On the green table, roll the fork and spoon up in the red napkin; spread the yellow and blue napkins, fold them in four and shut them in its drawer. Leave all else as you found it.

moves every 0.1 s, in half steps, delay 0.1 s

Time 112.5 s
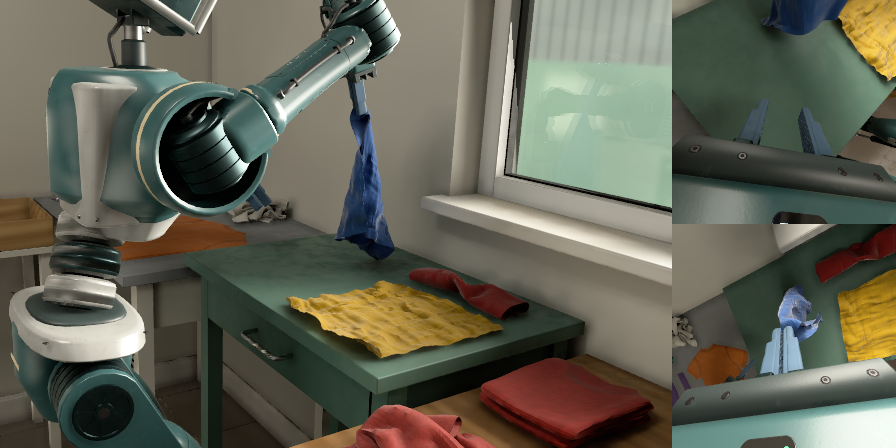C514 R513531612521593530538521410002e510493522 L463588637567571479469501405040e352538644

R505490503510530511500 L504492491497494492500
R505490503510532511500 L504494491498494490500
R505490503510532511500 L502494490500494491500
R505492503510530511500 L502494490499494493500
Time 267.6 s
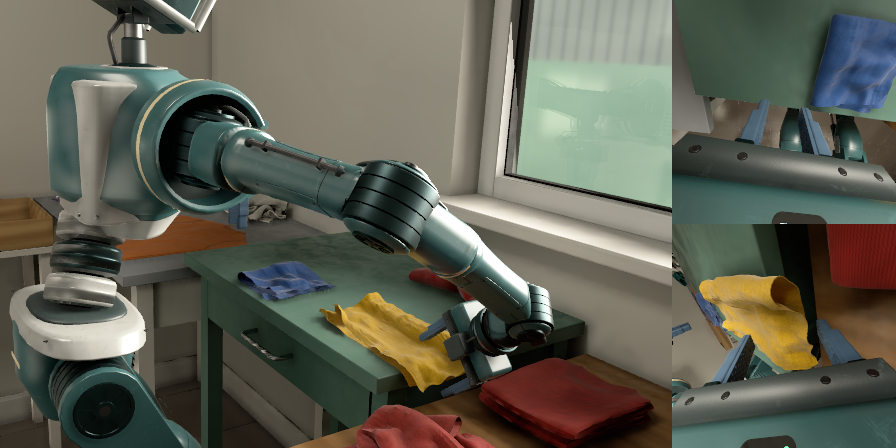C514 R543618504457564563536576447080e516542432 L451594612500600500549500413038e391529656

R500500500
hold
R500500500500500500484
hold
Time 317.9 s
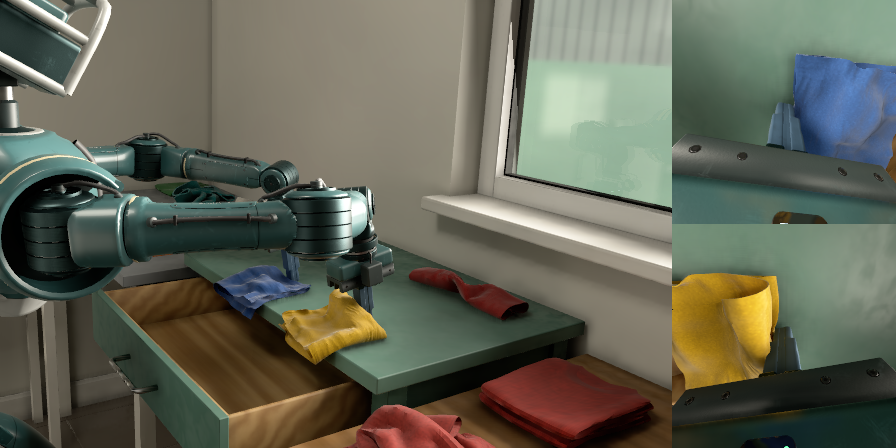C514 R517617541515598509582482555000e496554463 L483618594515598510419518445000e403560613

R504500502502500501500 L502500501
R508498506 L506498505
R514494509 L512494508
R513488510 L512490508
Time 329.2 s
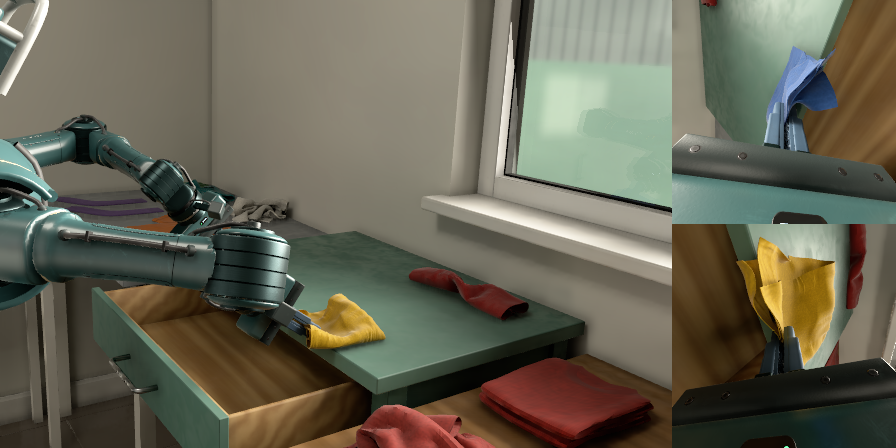C514 R495617527567559545549419533003e478561433 L454599576553576537439565454003e373550610

L475468497480494519500
L472476498480494519500
L472484498483492518500
L472494503483484514500
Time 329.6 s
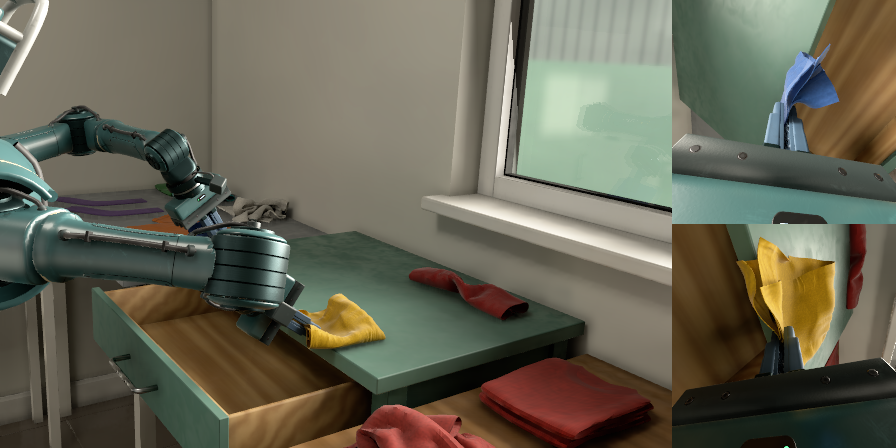C514 R495617527567559545549419533003e478561433 L449594576541587528434549443003e370548611

L472500504484476510500
L469502505485470509500
L466504506487468509500
L465506508487470509500
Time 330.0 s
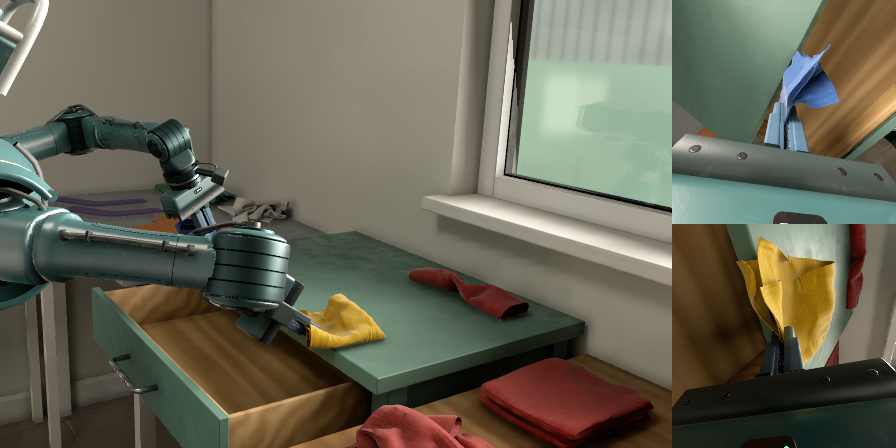C514 R495617527567559545549419533003e478561433 L442594577529592525444538426003e368548612

L465506508487470509500
L464506507487470509500
L465506508488468508500e484498506
L467506509486468507500
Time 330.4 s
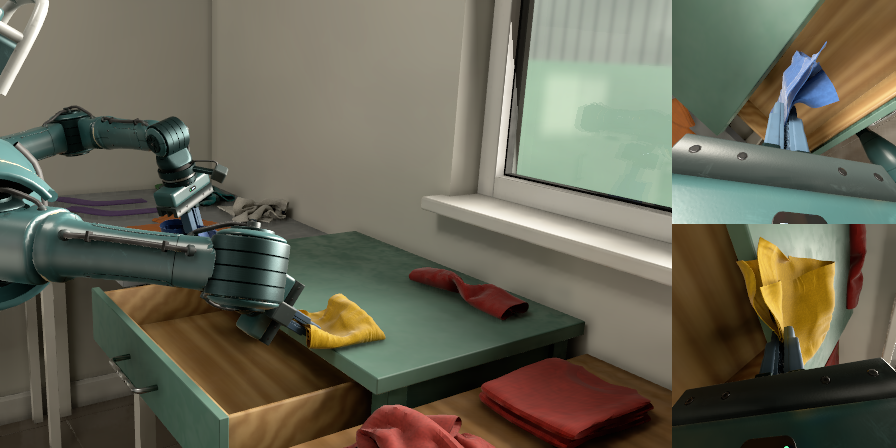C514 R495617527567559545549419533003e478561433 L436595579519596522457528414003e366549613

L471506511485470509500
L474508512485470509500
L479508512488470508500
L483508514493468506500
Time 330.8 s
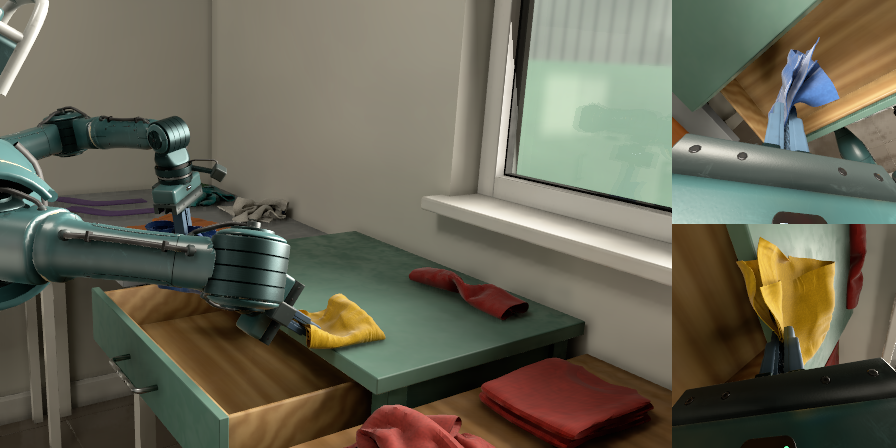C514 R495617527567559545549419533003e478561433 L429597581509599515479516404003e362550615

L484510515500468504500
L486512516505470504500
L486514516505470503500
L488518516504468502500
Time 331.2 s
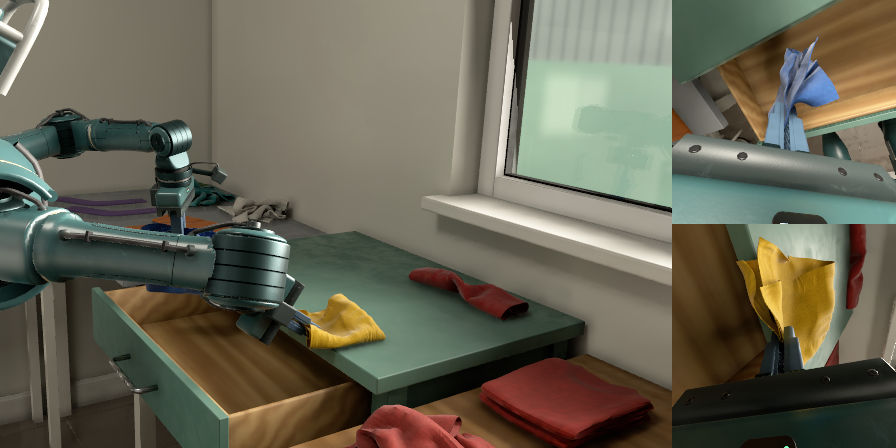C514 R495617527567559545549419533003e478561433 L426600585503598517501517402003e361551615

L487520514504468502500
L489522515505470504500
L489524515505470504500e503502499
L489528515505468503500e503502499
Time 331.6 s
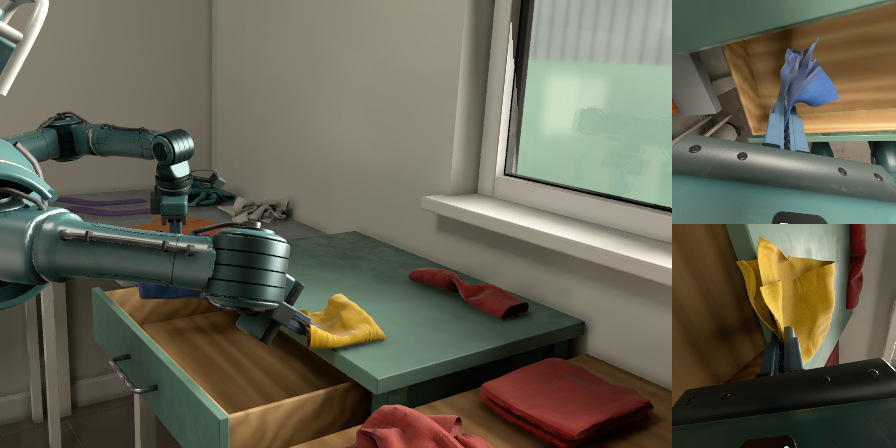C514 R495617527567559545549419533003e478561433 L424604588496598520522520405003e361552615

L490528513504468502500
L489530510504470502500
L489532510504470502500
L490532511505468503500
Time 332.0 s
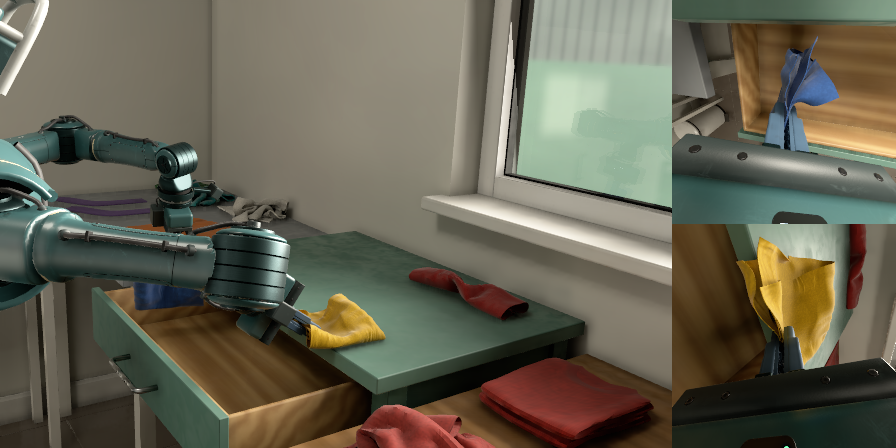C514 R495617527567559545549419533003e478561433 L421611590490597521543523413003e361554615

L492530512505470504500
L495520506503482503500
hold
hold
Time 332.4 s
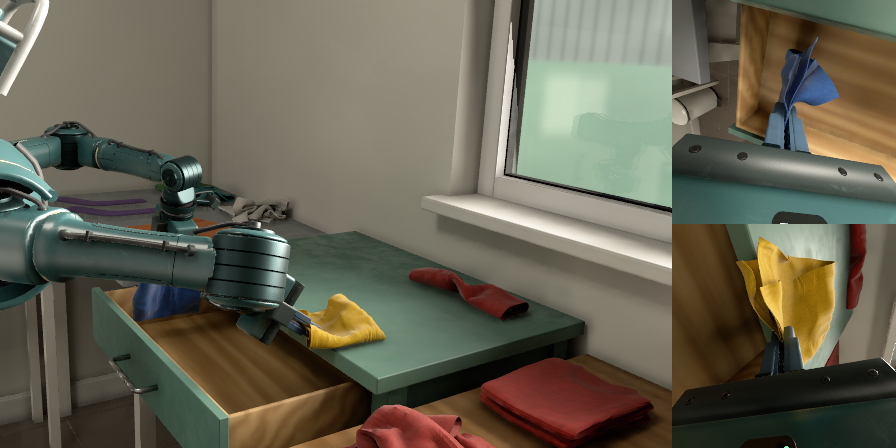C514 R495617527567559545549419533003e478561433 L420615592485596522554526420003e362556615

hold
hold
L500498500
hold
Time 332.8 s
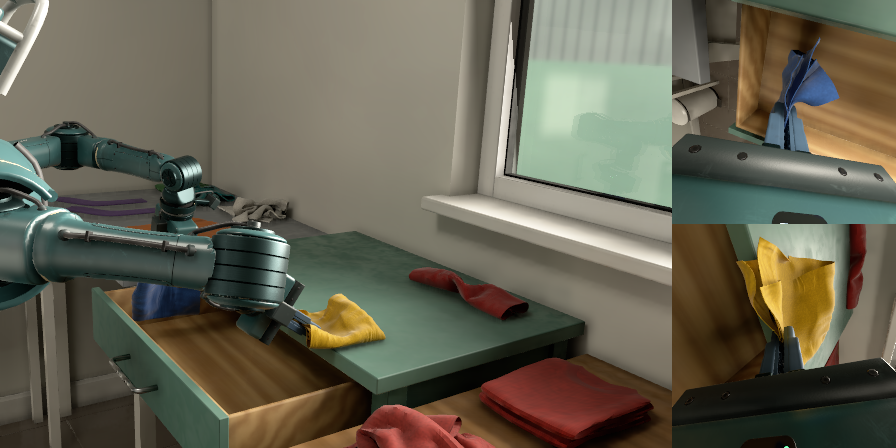C514 R495617527567559545549419533003e478561433 L420615591485596522554526420003e362556615

hold
hold
hold
L502514501504498502500
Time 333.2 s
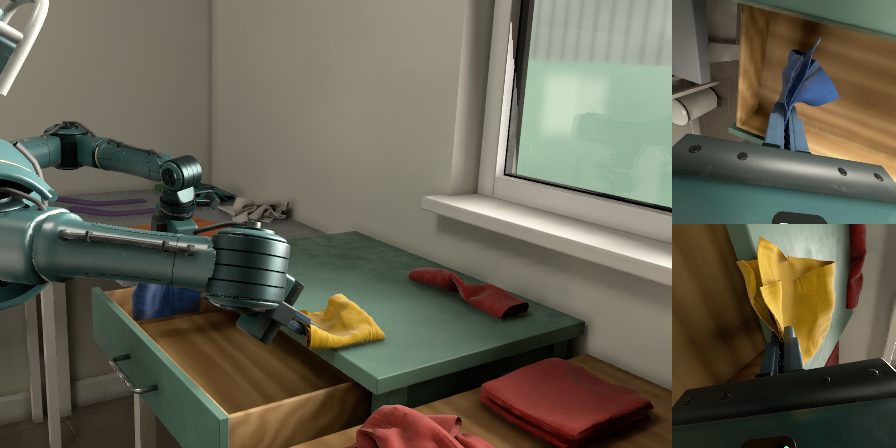C514 R495617527567559545549419533003e478561433 L420615591485597522554526420003e362556615

L503528503507498503500
L505534504508500506500
L505532503506500505500
L506530501507500503500
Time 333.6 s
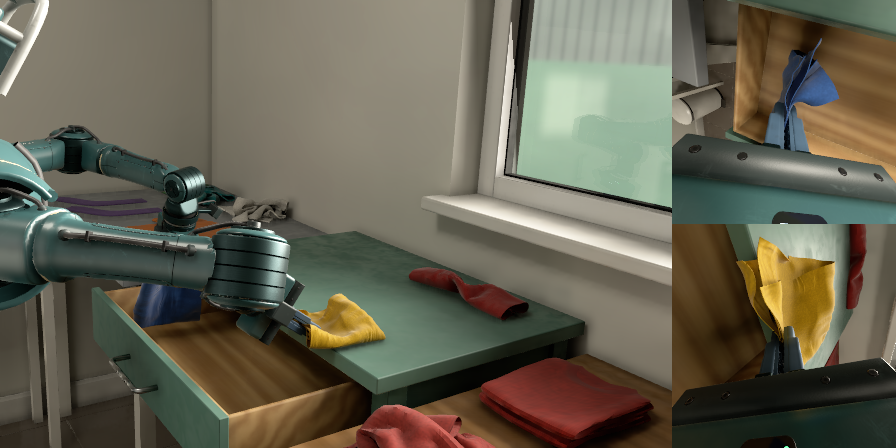C514 R495617527567559545549419533003e478561433 L421621592482595526553532421003e366559614

L507528499509500504500
L509528495508500506500
L512526492510500507500
L517524486510500507500
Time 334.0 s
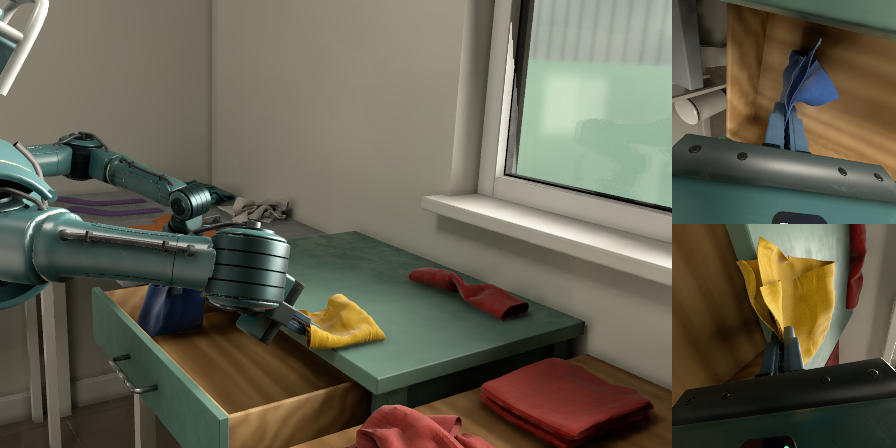C514 R495617527567559545549419533003e478561433 L423627591478592532552539424003e371561611

L520524481510500507500
L521524479508500506500e542506475
L522522477509500504500
L522520477509500504500
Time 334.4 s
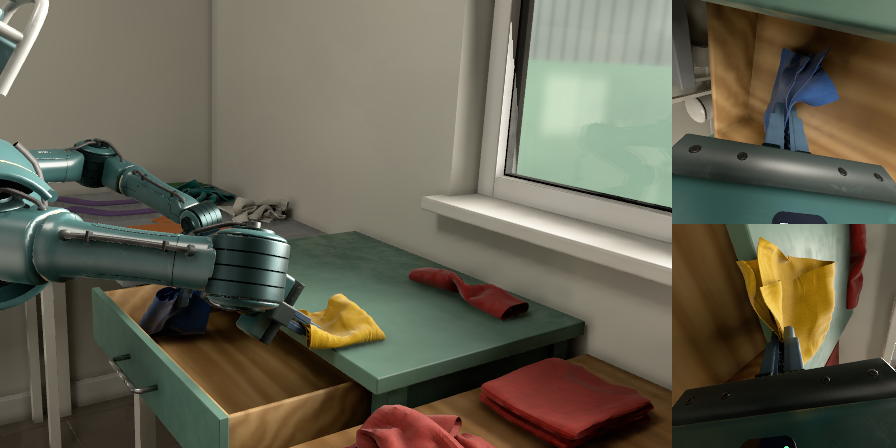C514 R495617527567559545549419533003e478561433 L427632587474589538550546426003e380563606

L519522478508500506500
L518524480508500506500
L518524480509500504500
L516522479509500504500e537502467
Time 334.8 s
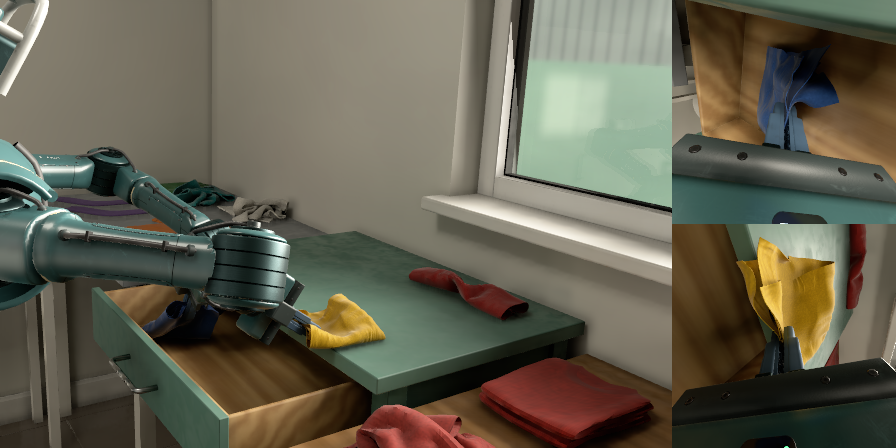C514 R495617527567559545549419533003e478561433 L431636582471585543548552429003e388567600

L515520483508500506500e538494465
L514518484506500505500e532496469
L511518485505500503500
L509518486505500503500
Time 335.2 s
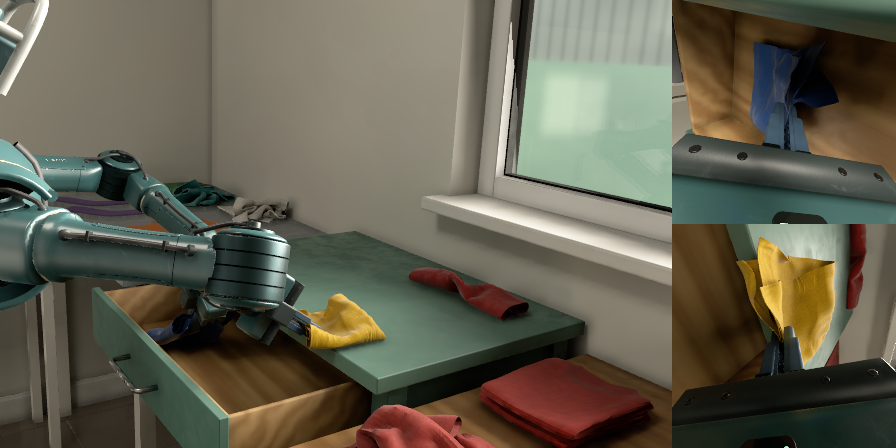C514 R495617527567559545549419533003e478561433 L434640579468582547546557432003e394566594

L509516486505500503500
L508516488505500504500
L507514490505500504500
hold
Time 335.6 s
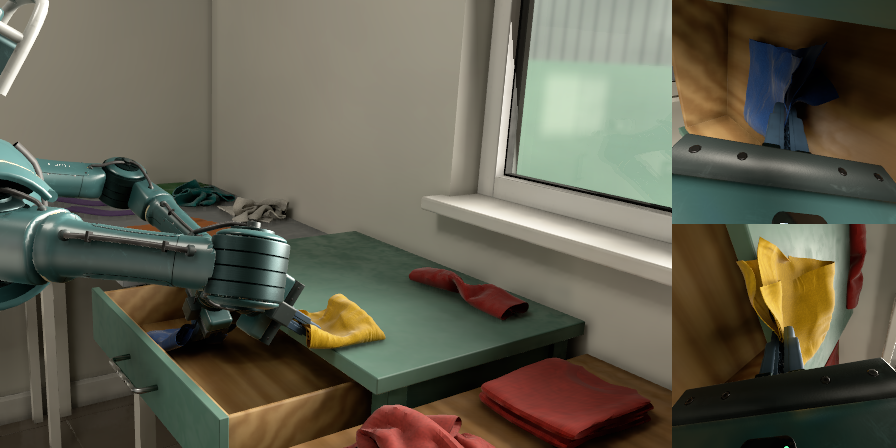C514 R495617527567559545549419533003e478561433 L435643576466580550545561434003e397569590

hold
L500500500
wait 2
L501506498
L503512497
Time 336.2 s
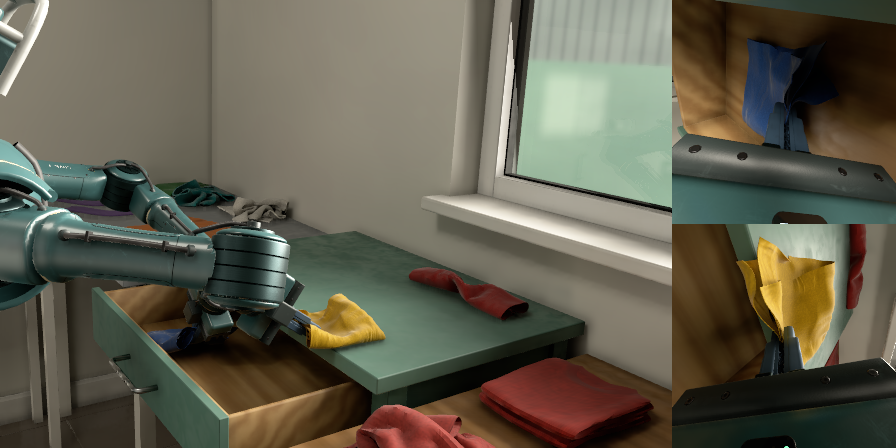C514 R495617527567559545549419533003e478561433 L436644576466579551544561434003e398570588

L504516495498500499500
L504514495
L502508496499500497500
hold
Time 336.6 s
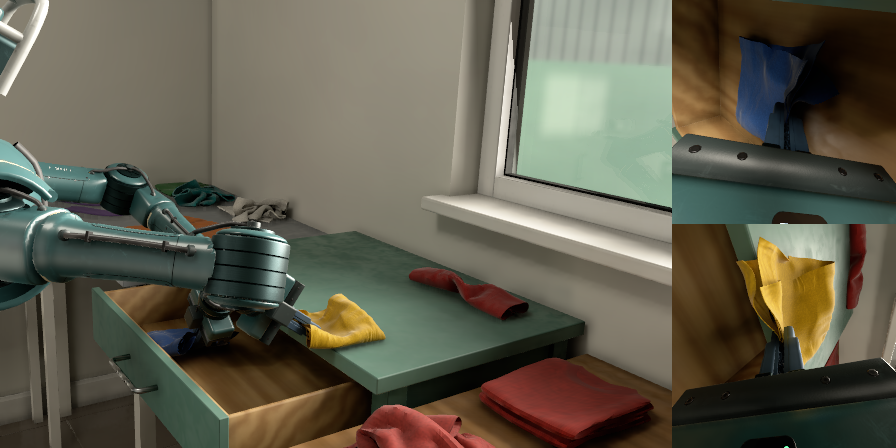C514 R495617527567559545549419533003e478561433 L437647575466580550544560434003e399572587

hold
hold
L501498503498500499521
L499496502
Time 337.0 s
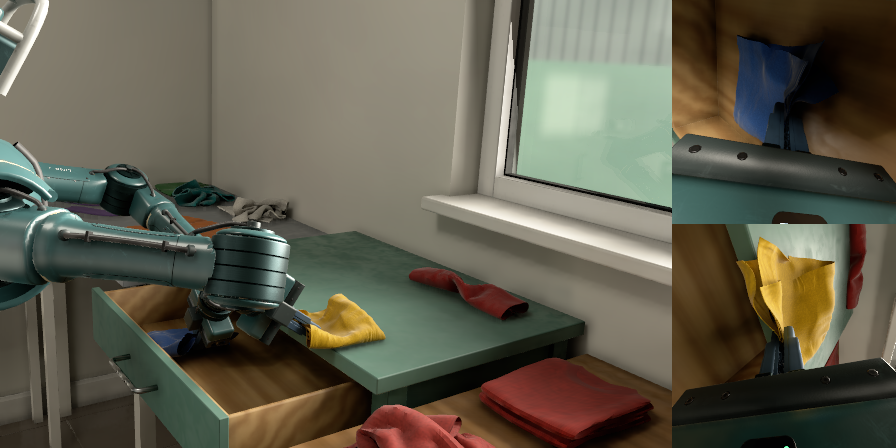C514 R495617527567559545549419533003e478561433 L436647575467580550545560433006e398572588

L499498502498500499500
L501500498498500499500
L506498492494500495500
L512498484488500492500
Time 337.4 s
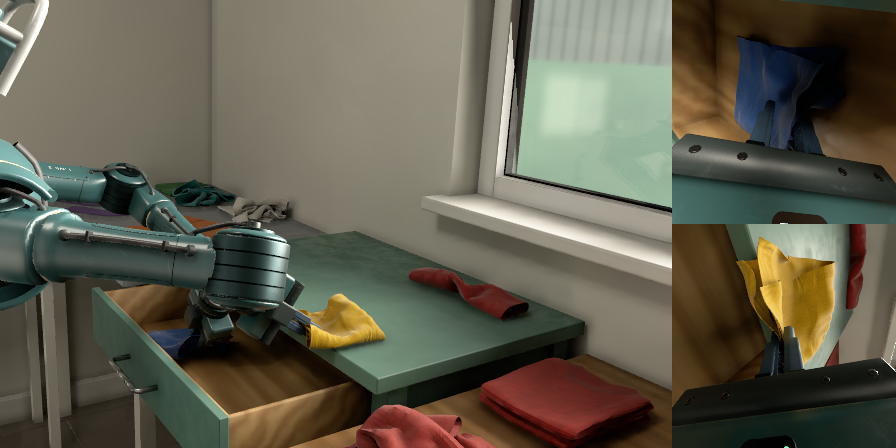C514 R495617527567559545549419533003e478561433 L437647575467581548545558433024e398572588

L519494473486500491500
L521490468484500491500
L521486470485500489500
L517484477485500489500
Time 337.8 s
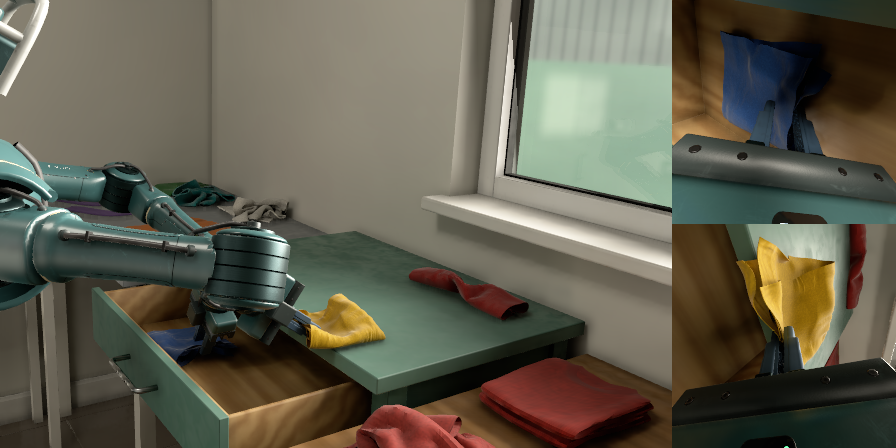C514 R495617527567559545549419533003e478561433 L441645569474589538550546427024e397571589

L509478484484500491500
L505472489484500491500
L503462495487500490500e482476525
L503458495487500490500e479474526
